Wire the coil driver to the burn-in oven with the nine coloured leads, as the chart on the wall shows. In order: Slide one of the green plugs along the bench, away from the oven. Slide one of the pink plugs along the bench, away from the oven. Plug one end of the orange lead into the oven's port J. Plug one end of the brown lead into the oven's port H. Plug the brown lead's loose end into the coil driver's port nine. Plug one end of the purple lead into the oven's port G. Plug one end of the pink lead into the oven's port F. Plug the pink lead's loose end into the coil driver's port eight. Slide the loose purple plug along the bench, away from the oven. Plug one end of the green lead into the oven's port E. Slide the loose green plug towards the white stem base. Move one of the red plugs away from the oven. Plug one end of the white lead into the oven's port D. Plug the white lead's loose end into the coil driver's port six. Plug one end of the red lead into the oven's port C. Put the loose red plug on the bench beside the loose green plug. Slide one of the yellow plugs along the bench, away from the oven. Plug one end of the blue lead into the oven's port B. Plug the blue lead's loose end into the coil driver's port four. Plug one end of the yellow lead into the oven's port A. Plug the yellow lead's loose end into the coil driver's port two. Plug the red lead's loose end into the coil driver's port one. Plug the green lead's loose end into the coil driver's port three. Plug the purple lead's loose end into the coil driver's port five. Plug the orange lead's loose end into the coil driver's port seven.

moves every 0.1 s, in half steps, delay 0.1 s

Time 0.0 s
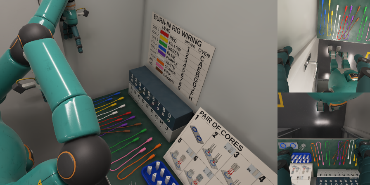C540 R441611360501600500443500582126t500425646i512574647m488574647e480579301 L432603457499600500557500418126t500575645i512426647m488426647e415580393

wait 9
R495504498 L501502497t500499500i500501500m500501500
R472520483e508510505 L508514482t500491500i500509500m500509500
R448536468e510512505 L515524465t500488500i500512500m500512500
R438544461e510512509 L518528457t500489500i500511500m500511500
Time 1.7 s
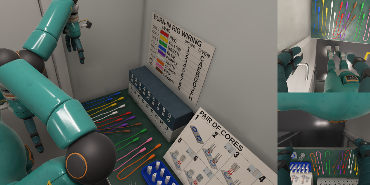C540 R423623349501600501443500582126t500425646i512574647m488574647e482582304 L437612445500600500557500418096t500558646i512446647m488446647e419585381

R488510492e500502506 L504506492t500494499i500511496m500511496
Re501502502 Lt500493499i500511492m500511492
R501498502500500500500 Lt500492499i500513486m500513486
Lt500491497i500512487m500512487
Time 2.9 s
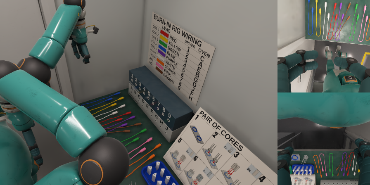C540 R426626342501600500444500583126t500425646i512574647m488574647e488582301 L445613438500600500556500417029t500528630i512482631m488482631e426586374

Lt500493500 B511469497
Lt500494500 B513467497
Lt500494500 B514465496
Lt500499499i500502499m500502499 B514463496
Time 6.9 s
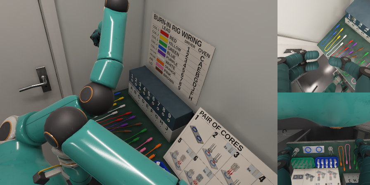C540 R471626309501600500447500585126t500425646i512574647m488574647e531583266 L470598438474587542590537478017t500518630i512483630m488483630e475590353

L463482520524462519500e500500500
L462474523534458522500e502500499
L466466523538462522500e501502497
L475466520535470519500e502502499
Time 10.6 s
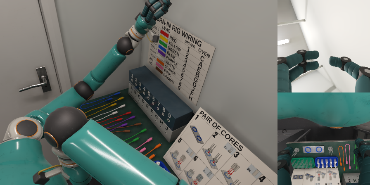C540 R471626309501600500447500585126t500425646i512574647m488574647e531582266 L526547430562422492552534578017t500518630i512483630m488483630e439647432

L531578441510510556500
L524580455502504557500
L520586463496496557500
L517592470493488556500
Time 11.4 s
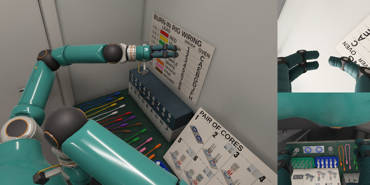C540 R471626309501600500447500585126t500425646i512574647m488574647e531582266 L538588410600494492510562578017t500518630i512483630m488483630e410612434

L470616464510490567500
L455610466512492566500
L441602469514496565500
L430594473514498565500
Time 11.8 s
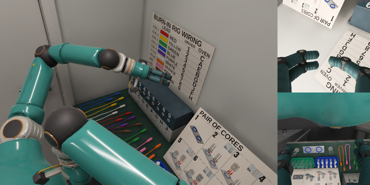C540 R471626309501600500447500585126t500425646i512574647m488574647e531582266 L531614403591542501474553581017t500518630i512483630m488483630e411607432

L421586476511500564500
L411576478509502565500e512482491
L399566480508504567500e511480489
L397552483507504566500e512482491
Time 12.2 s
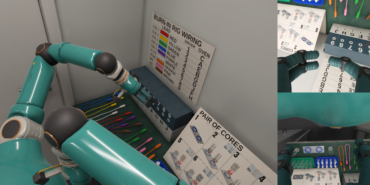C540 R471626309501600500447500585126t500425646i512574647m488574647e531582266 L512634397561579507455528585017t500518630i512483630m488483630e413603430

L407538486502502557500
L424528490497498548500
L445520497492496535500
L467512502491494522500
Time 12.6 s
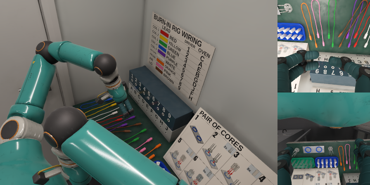C540 R471626309501600500447500585126t500425646i512574647m488574647e531583266 L490644394523597508450505587017t500518630i512483630m488483630e415601429

L484506502493496511500
hold
hold
L511524507500498500500
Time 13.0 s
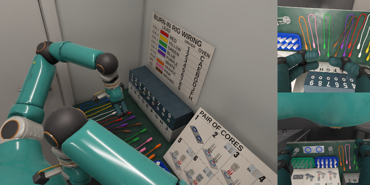C540 R471626309501600500447500585126t500425646i512574647m488574647e531583266 L485645394513599503448504585017t500518630i512483630m488483630e414602429

L521550511
L528572517501498502500
L533584520500496500500e520520508
L535590519500496500500
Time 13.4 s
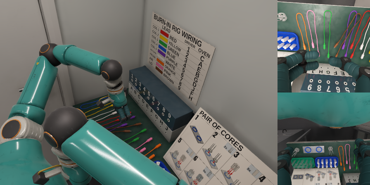C540 R471626309501600500447500585126t500425646i512574647m488574647e531583266 L489655396512599504447503585017t500518630i512483630m488483630e417605431

L533592520502496499500
L534592522
L534590522499496498500
L536590521e535532502
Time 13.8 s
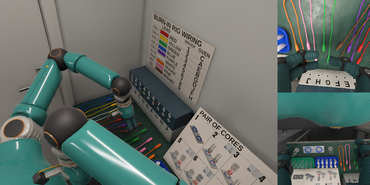C540 R471626309501600500447500585126t500425646i512574647m488574647e531582266 L496675401511599505444503583017t500518630i512483630m488483630e423611432

L533588520500498500500e536528499
L527572515502498499500
L520554514
L512528508499498498500
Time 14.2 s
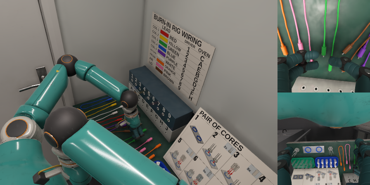C540 R471626309501600500447500585126t500425646i512574647m488574647e531583266 L503694405511599505442503582017t500518630i512483630m488483630e431618433

L503510501
hold
hold
L500516500
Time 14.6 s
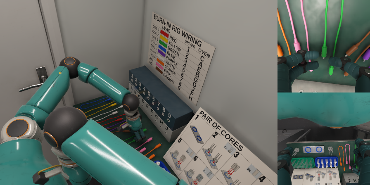C540 R471626309501600500447500585126t500425646i512574647m488574647e531583266 L505698406512599504442503581017t500518630i512483630m488483630e432620433

L499532498500502500500
L497536499
L499532498
L500528500
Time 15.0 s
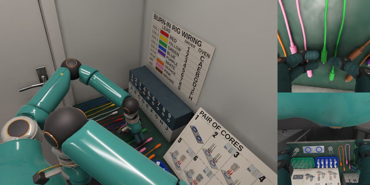C540 R471626309501600500447500585126t500425646i512574647m488574647e531583266 L505703405512599504442503582017t500518630i512483630m488483630e433622433

L500526500
hold
L500504500
Li500500501
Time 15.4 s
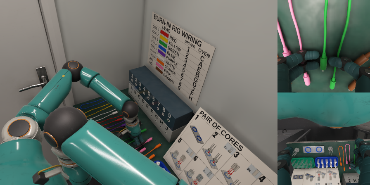C540 R471626309501600500447500585126t500425646i512574647m488574647e531583266 L505708405512599504442503582017t500518629i512484630m488483630e434625433

hold
hold
Lt500496500i500503501m500504500
L500504500t500495500i500504501m500505500
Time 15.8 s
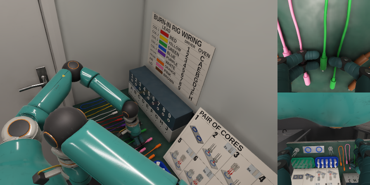C540 R471626309501600500447500585126t500425646i512574647m488574647e531583266 L505708405512599504442503582017t500518629i512484630m488483630e434625433

L500506500
Lt500496500i500505500m500505500
Lt500501500i500504501m500502500
Li500504501m500499500
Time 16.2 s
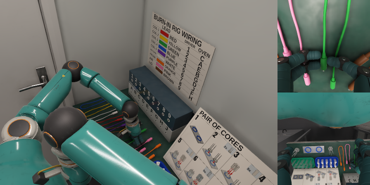C540 R471626309501600500447500585126t500425646i512574647m488574647e531583266 L505708405512599504442503582009t500514630i512488630m488488631e434625433

Lt500500499i500500501m500501500
Lt500494497i500503498m500505497
Lt500488494i500507496m500510495
Lt500484491i500511494m500513493
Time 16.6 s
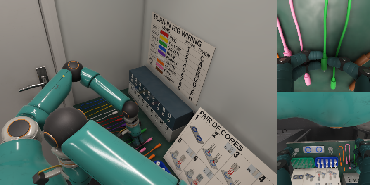C540 R471626309501600500447500585126t500425646i512574647m488574647e531583266 L505708405512599504442503582008t500515629i512490630m488489630e434625433

L500506500
hold
hold
hold
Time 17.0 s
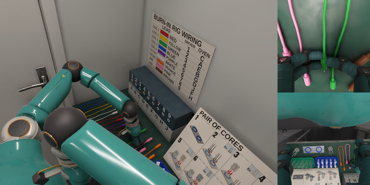C540 R471626309501600500447500585126t500425646i512574647m488574647e531583266 L505708405512599504442503582005t500512628i512491629m488490630e434625433

hold
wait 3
L488496492500502500500
L473486480
L456488467500504500500
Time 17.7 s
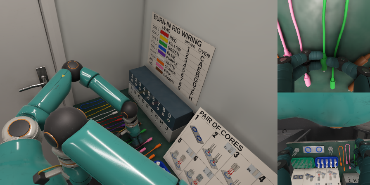C540 R471626309501600500447500585126t500425646i512574647m488574647e531583266 L504708405512599504443503582005t500512628i512491629m488490630e433625433

L446494458500504500500
L440498454500504500500
L440500454500504500500e476492505
L440502454501504502500e484488502
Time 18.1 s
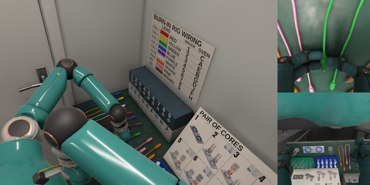C540 R471626309501600500447500585126t500425646i512574647m488574647e531583266 L491706395513599504446503584005t500512628i512491629m488490630e427623435

L443502455499504503500
L453508464498504501500
L467512476
L482512487
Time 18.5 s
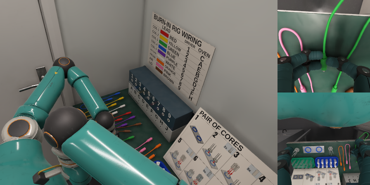C540 R471626309501600500447500585126t500425646i512574647m488574647e531583266 L480707387513599504448503585005t500512628i512491629m488490630e424622435

hold
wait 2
Lt500487492i500510495m500512494
Lt500494496i500503498m500505497
Lt500503500i500495501m500497500
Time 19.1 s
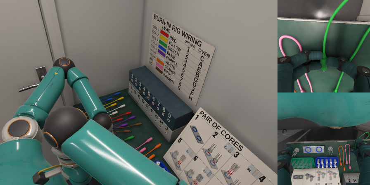C540 R471626309501600500447500585126t500425646i512574647m488574647e531583266 L478707386512599503448504585005t500512628i512491629m488490630e424623435

Lt500506501i500493501m500494500
Li500492502m500494501
Lt500505502i500493502m500495501
Lt500503501i500494502m500498500
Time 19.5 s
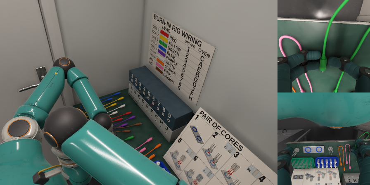C540 R471626309501600500447500585126t500425646i512574647m488574647e531583266 L478707386512599503448503585014t500517629i512486629m488484630e424623435

Lt500502501i500494502
L502492499
L502474499t500501501
L522464502500498500500i500500501
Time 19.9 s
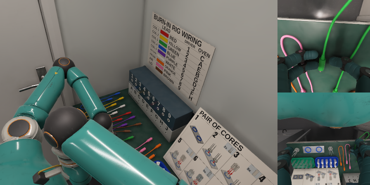C540 R471626309501600500447500585126t500425646i512574647m488574647e531583266 L478707385512599503448504585019t500519629i512481631m488483630e424623435

L556470507500494500500t500499500i500503500
L581480510500490500500
L590484513501488502500e562494483
L592484513500488500500e563492479
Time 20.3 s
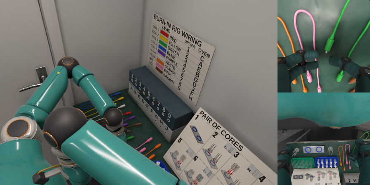C540 R471626309501600500447500585126t500425646i512574647m488574647e531583266 L491700387511599504443503582018t500518630i512483631m488483630e430620433

L590484513500488500500
L580488513500490500500
L564490510501492497500
L538494505
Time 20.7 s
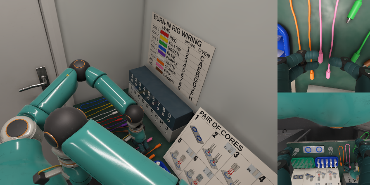C540 R471626309501600500447500585126t500425646i512574647m488574647e531582266 L510697390510599505437503577018t500518630i512483631m488483630e443620429

L516496503
hold
L500500500
hold
L500510500
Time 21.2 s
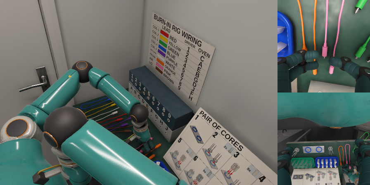C540 R471626309501600500447500585126t500425646i512574647m488574647e531582266 L513697390511599505436503577018t500518630i512483631m488483630e446620427

L498528501
L497540499
L498538501
L498534501
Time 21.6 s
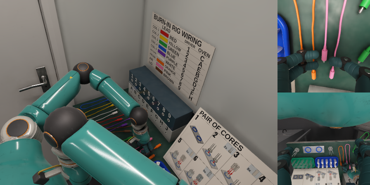C540 R471626309501600500447500585126t500425646i512574647m488574647e531582266 L513701390511599505436503577018t500518630i512483631m488483630e447623427

L500530500e507506497
L500520500e504502499
L500508500
hold
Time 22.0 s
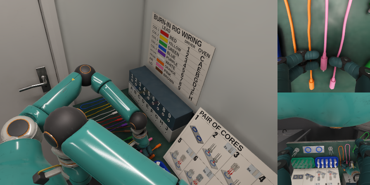C540 R471626309501600500447500585126t500425646i512574647m488574647e531582266 L513707390511599505436503577018t500518630i512483631m488483630e448625427

hold
hold
Lt500496500i500505500m500505500
hold
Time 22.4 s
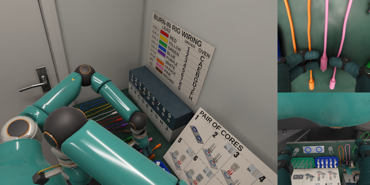C540 R471626309501600500447500585126t500425646i512574647m488574647e531583266 L513707390512599505436503577018t500518630i512483630m488483630e448625427

Lt500496500
Lt500496500i500505501m500505501
Lt500496500
L500506500t500499500i500505501m500499500
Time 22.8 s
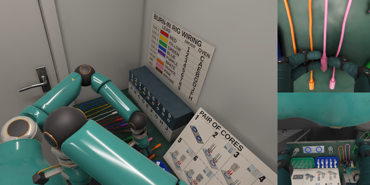C540 R471626309501600500447500585126t500425646i512574647m488574647e531583266 L513707390512599505436503577010t500515630i512488630m488488631e448625427

Lt500501499i500505500m500499499
Li500505500
Lt500496498i500502499m500504498
Lt500490495i500506496m500509496
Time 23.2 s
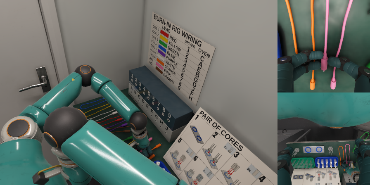C540 R471626309501600500447500585126t500425646i512574647m488574647e531583266 L513707390512599505436504577009t500516629i512492630m488488631e448625427

Lt500485491i500510493m500513493
L499506503t500485491i500511493m500513493
L499506503i500511494
hold
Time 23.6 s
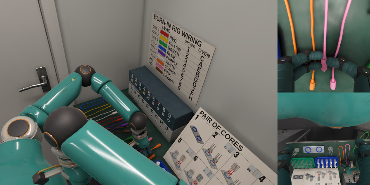C540 R471626309501600500447500585126t500425646i512574647m488574647e531583266 L513708390512599505436503577005t500513628i512492629m488490630e448625427

L499508503
Lt500486491m500513493
hold
L498506501
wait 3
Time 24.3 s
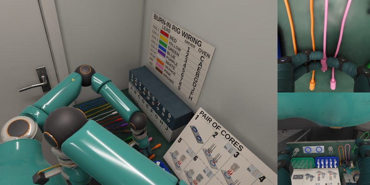C540 R471626309501600500447500585126t500425646i512574647m488574647e531583266 L513708390512599505436503577005t500512628i512492629m488490630e448625427

L486496492500502500500
L472488483500504500500
L456488469500504500500
L447494460500506500500
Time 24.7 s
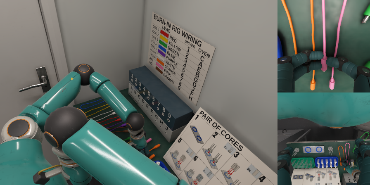C540 R471626309501600500447500585126t500425646i512574647m488574647e531583266 L509706387512599505437504578004t500512628i512492630m488490630e446625428

L441498456498506501500
L441500456498506501500e490492502
L439500457501506502500e496490500
L442502458501506502500e498496501
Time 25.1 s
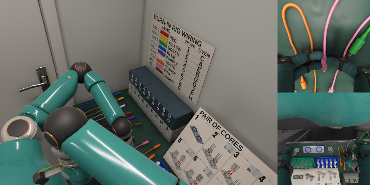C540 R471626309501600500447500585126t500425646i512574647m488574647e531582266 L498706379512599504440504580004t500512628i512492630m488490630e443623429

L453508466498506501500e498502501
L470514477
L485512489
hold
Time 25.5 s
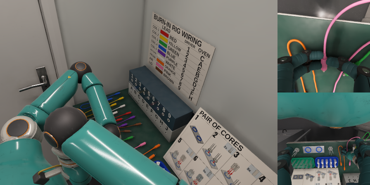C540 R471626309501600500447500585126t500425646i512574647m488574647e531582266 L487707372512599504443504582004t500512628i512492629m488490630e443623429

L497502499
hold
Li500511494
Lt500490494i500507496m500509495
Lt500498498i500498499m500500498
Lt500505501i500492501m500494500
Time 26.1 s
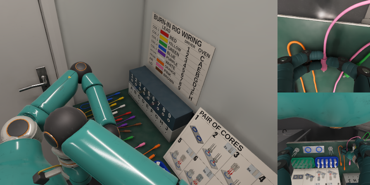C540 R471626309501600500447500585126t500425646i512574647m488574647e531582266 L487707371512599503443504582005t500512628i512492629m488490630e443623429

Lt500506501i500492501m500493500
Lt500506502i500492502m500494501
Li500493502m500497501
hold
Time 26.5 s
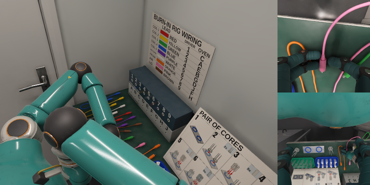C540 R471626309501600500447500585126t500425646i512574647m488574647e531582266 L487707371512599503443504582015t500517629i512486629m488484630e443623429

L501498502m500501500
L503482503m500501500
L513464506t500500501
L541466523502500499500t500499500i500502500
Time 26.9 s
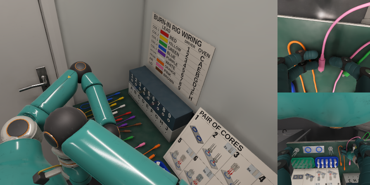C540 R471626309501600500447500585126t500425646i512574647m488574647e531582266 L487706372512599503444504582020t500519630i512481631m488483631e442622429

L570478540
L584486548500498500500
L587490549e525498486
L587490549500498500500i500501500
